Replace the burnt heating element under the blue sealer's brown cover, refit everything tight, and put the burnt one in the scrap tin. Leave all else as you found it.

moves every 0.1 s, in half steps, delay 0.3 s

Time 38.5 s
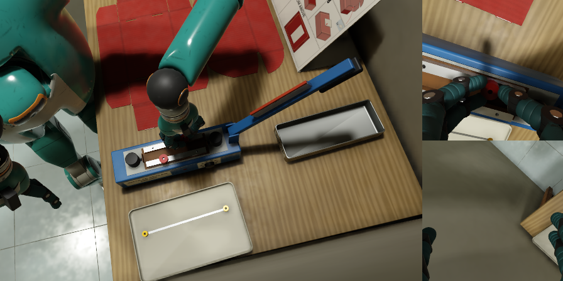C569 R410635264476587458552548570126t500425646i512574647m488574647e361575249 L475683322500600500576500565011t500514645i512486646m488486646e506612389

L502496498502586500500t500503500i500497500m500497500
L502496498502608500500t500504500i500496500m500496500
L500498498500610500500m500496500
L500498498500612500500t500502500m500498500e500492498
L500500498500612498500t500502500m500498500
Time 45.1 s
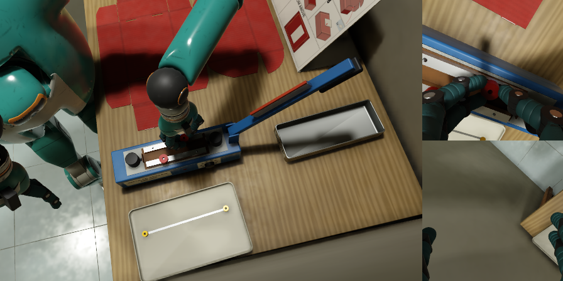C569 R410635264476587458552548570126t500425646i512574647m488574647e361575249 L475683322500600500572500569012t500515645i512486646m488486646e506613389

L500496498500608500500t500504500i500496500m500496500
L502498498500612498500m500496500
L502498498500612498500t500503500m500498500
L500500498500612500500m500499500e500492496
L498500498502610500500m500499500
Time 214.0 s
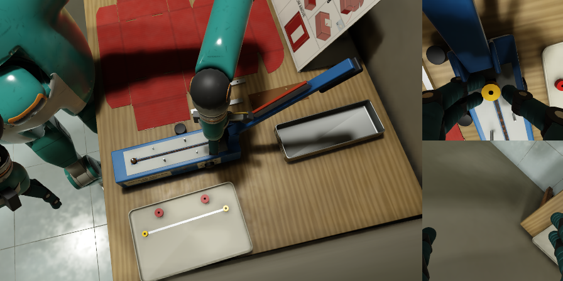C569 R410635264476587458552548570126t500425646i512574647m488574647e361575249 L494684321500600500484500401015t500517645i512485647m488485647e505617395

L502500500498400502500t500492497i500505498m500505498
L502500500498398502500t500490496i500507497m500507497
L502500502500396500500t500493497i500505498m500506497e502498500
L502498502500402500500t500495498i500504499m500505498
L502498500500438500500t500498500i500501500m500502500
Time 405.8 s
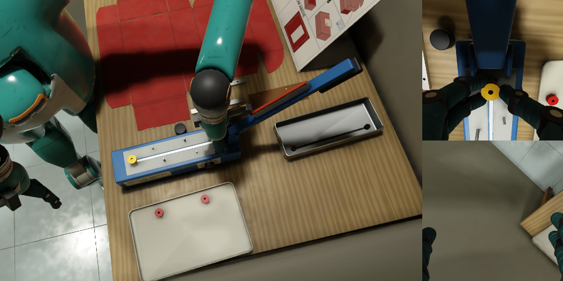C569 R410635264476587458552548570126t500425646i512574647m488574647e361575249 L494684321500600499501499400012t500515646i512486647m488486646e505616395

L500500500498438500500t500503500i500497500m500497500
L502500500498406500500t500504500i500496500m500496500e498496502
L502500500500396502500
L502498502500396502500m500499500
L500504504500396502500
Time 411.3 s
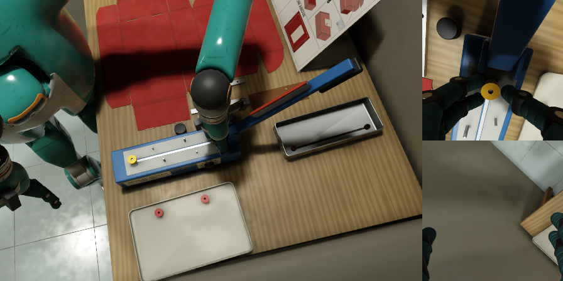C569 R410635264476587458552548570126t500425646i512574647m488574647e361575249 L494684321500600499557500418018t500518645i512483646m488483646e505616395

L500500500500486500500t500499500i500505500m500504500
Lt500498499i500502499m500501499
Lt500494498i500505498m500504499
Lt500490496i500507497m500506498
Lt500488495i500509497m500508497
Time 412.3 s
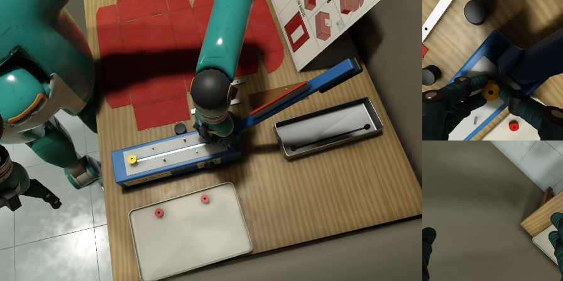C569 R410635264476587458552548570126t500425646i512574647m488574647e361575249 L494684321500600500570500429011t500515645i512487647m488486646e505616395

L496500500500604498500e500490498
L496500500502582500500t500495498i500504499m500504499
L498500500500544500500t500500499i500501500m500500501
L500500500500490500500t500502500i500499500m500498500
L500500500500438500500t500503500i500498500m500497500
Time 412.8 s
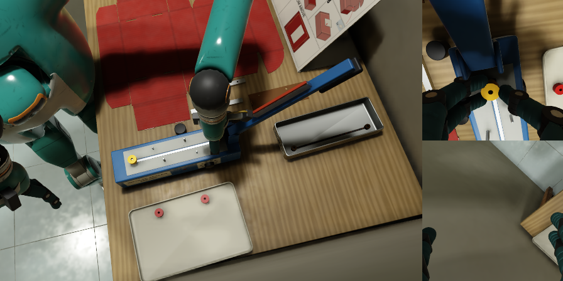C569 R410635264476587458552548570126t500425646i512574647m488574647e361575249 L494684321500600500487500401012t500515645i512486647m488486646e505615394

L502500500500406502500i500497499m500497499
L502500500498396502500t500502500
L502500502498396500500i500498500m500499500
L502500502500396500500i500498500m500499500
L502500502500418502500t500496500i500504500m500503500
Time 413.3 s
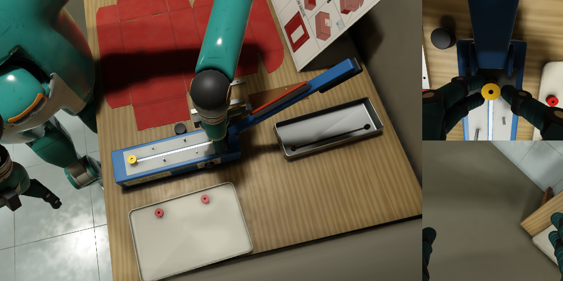C569 R410635264476587458552548570126t500425646i512574647m488574647e361575249 L494684321500600499540499408018t500518645i512483646m488483646e505616395

L500500500500456502500
L500500500500508500500t500496500m500504500
L500500498500562498500t500501500i500499500m500504500
L498500498500594498500t500496499i500503499m500501500e502492498
L498500498500604498500t500492497i500506498m500503499
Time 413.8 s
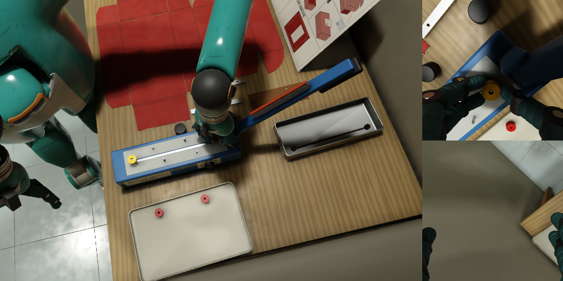C569 R410635264476587458552548570126t500425646i512574647m488574647e361575249 L494684321500600500580500440015t500517646i512485647m488485646e505617395

L498500500502604500500t500489496i500509497m500506497
L498498500502604500500t500494497i500505498m500504498
L498500500500582498500t500497499i500502499m500502499
L498500500500544498500t500501500i500499500m500499500
L500498500500492500500t500502500i500498500m500498500
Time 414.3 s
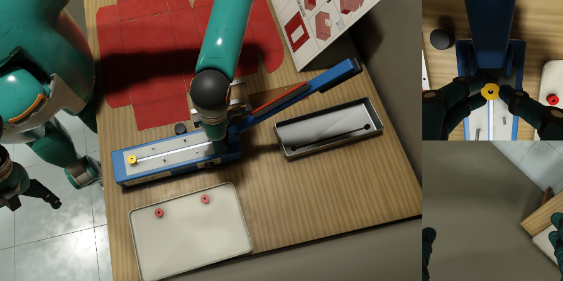C569 R410635264476587458552548570126t500425646i512574647m488574647e361575249 L494684321500600500501500400012t500515645i512486646m488487646e505616394

L502500500500438502500t500503500i500497500m500497500
L502500500498406502500m500497500
L502500502498396500500t500502500e500496502
L502500502500396500500
L502500502500396502500t500501500
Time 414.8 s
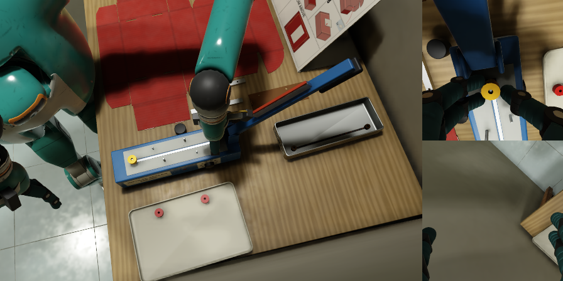C569 R410635264476587458552548570126t500425646i512574647m488574647e361575249 L494684321500600499521499402018t500518645i512482646m488483646e505616394

L502500500500416502500t500496500i500505500m500504500
L502500500500456500500
L500500500500510500500t500496500i500505500
L498500500500564500500t500499500i500501500m500499500
L498500498500594500500t500496498i500503498m500502499
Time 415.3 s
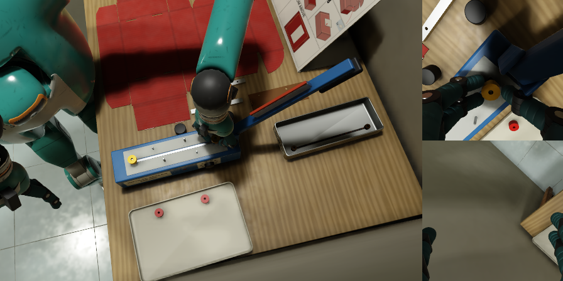C569 R410635264476587458552548570126t500425646i512574647m488574647e361575249 L494684321500600500582500443017t500517645i512484647m488484646e505616395

L498500498500604498500t500492496i500506497m500505498
L498500498500604498500t500490496i500507497m500507498
L496500500500604498500
L498498500500582500500t500496499i500503499m500503499e500490498
L498498500502544500500t500501500i500499500m500499500
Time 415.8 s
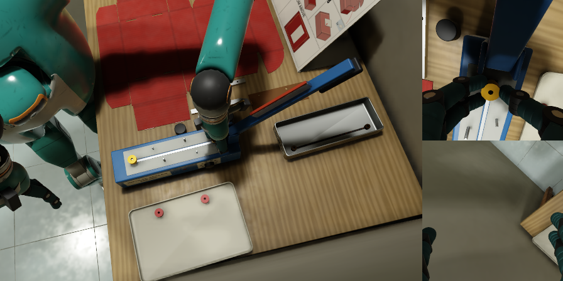C569 R410635264476587458552548570126t500425646i512574647m488574647e361575249 L494684321500600499529499404012t500515645i512486646m488485646e505616395

L500500500500490500500t500502500i500498500m500498500
L500500500500438500500t500502500i500498500m500497500
L502500502500406500500
L502500502500396500500t500501500m500499500
L502500502498396502500
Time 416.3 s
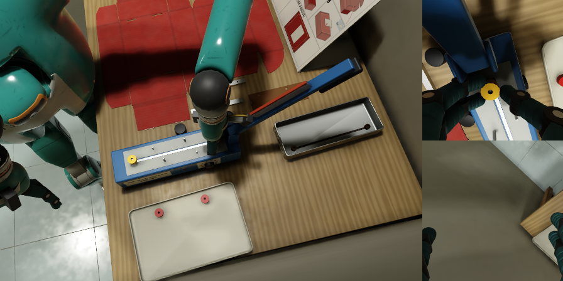C569 R410635264476587458552548570126t500425646i512574647m488574647e361575249 L494684321500600500502500400016t500517645i512484646m488484646e505615394

L502500502498396502500
L502500500500416500500t500496501i500504501m500503501
L500500500500456500500
L500500500500510500500t500501500i500505500m500504500
L498500500500562500500t500498499i500502499m500501499
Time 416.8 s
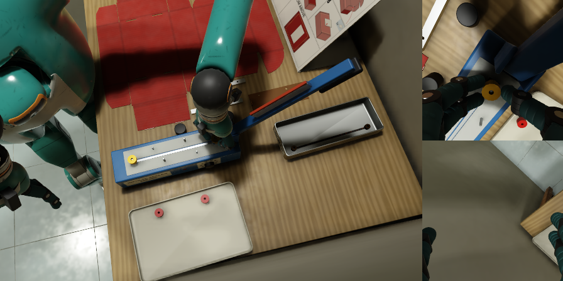C569 R410635264476587458552548570126t500425646i512574647m488574647e361575249 L494684321500600499577499436018t500518645i512483646m488483646e505616395

L498500498500594500500t500493498i500504498m500503499
L498500498500604498500t500489496i500506497m500505498e500492496
L498500498502604498500t500487495i500508497m500507498
L498500500502604498500t500489495
L498500500500582500500t500495498i500504499m500503499
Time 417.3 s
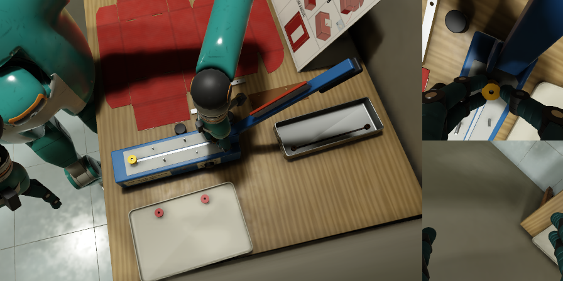C569 R410635264476587458552548570126t500425646i512574647m488574647e361575249 L494684321500600499538499408012t500515646i512486647m488486646e505616395

L498500500500544500500t500501500i500500501m500499500
L500500500500492500500t500502500i500499500m500498500
L500500500500438500500t500503500i500497499m500497500
L502500500500406502500t500504500i500497499m500496500
L502500502498396502500t500503500i500497500m500498500
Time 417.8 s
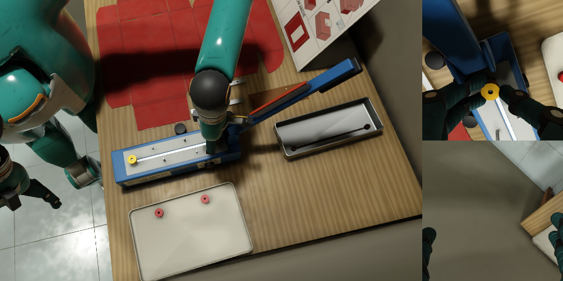C569 R410635264476587458552548570126t500425646i512574647m488574647e361575249 L494684321500600500483500401014t500516645i512485647m488485646e505615394

L502500502498394500500i500498500
L502500502500396500500e500496500
L500500500500418502500t500495500i500505500m500505500
L500498500500458500500i500505500
L500500500500486500500t500495500i500505500m500505500
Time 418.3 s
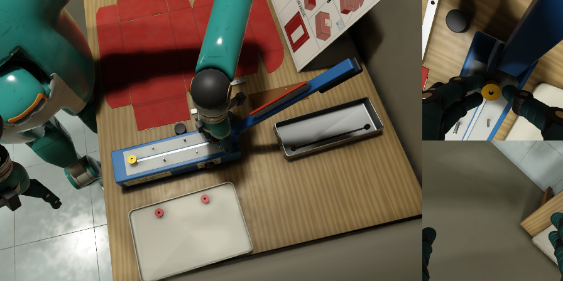C569 R410635264476587458552548570126t500425646i512574647m488574647e361575249 L494684321500600500572499430021t500520645i512482647m488482646e505616395

Lt500499500i500501500m500501500
Lt500495498i500503499m500503499
Lt500491496i500507497m500506497
Lt500488495i500509496m500508496
L500500500500520500500t500484493i500513495m500512495
L500500500500552500500t500480490i500515493m500515494
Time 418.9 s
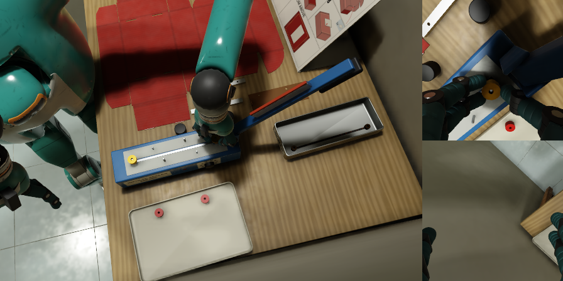C569 R410635264476587458552548570126t500425646i512574647m488574647e361575249 L494684321500600500584500445015t500517646i512485647m488485647e505616395

L498500500500576500500i500515494
L498498498500584498500t500481491
L498498500500586498500m500514494
L498498500500586498500
L498498500500568500500
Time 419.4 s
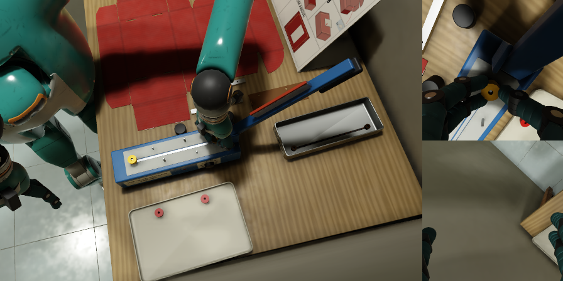C569 R410635264476587458552548570126t500425646i512574647m488574647e361575249 L494684321500600499561500421010t500514645i512487646m488487646e505616395

L498498500500534500500
hold
hold
hold
hold
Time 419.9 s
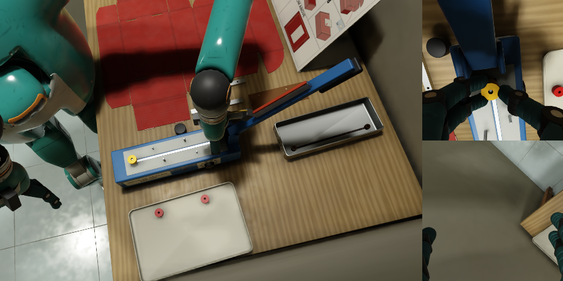C569 R410635264476587458552548570126t500425646i512574647m488574647e361575249 L494684321500600499503499400010t500514645i512487646m488488645e505616395

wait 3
Lt500490496i500508497m500507498
Lt500499500i500501500m500501500
Lt500501500i500499500m500499500
L500498500t500503500i500498500m500497500
Lt500503499i500497499m500497499
hold
Lt500501500
Li500499500m500499500
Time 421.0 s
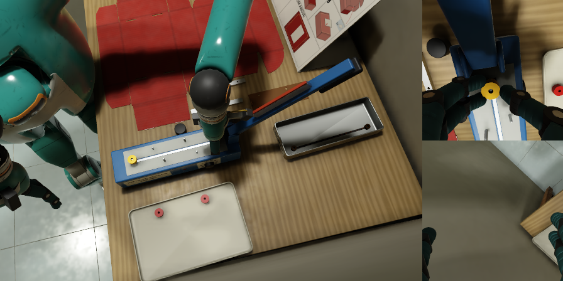C569 R410635264476587458552548570126t500425646i512574647m488574647e361575249 L494684321500600499503499400015t500517645i512484647m488485646e505616395

L500500500500482500500m500498501
L502500500500448500500t500501501i500499501
L502500502500426500500m500498501
L502500502500420502500e500496500
L500500500500418502500
L500500500500418500500
